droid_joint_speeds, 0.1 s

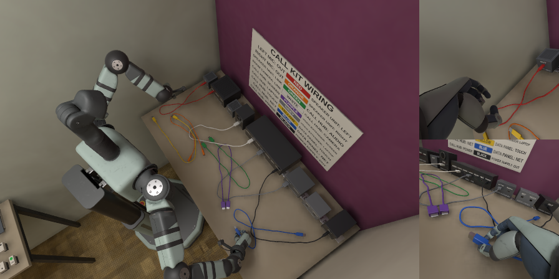R joints 94 127 40 94 12 -30 -90, 182 -509 19, 14 48 -86, 96 -29 0, 2, tips 13 29 104, 14 49 105, 5 38 52, -9 37 46. L joints 130 4 39 115 69 -1 80, 481 187 204, 20 -7 -98, -34 -94 0, 10, tips 14 -23 91, 15 -55 92, 6 -37 62, -9 -34 55. Torso joints 812. Base. Camera 66 -592 1411, 26 34 -91, 66 -74 -9

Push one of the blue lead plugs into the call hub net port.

[0.08, -0.04, -0.08, -0.07, -0.02, -0.01, 0.00, 1.00, 0.000, 0.000, 0.000, 0.000, 0.000, 0.000, 0.000, 0.000, 0.000, 0.000, 0.000, 0.000, 0.00, 0.00, 0.00, 0.00, 0.00, 0.00, 0.00, 0.87, 0.000, 0.000, 0.000, 0.000, 0.000, 0.000, 0.000, 0.000, 0.000, 0.000, 0.000, 0.000, 0.000, 0.000, 0.000, 0.00]
